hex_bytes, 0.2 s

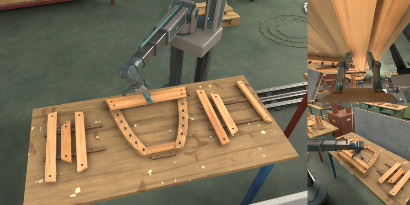R -25 1082 1056, 47 88 11, -22 0 97, 45. Base. Camera 1156, 0 73 69, 100 0 0

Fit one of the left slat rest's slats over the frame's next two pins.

8057FF824800800800A0A800800800
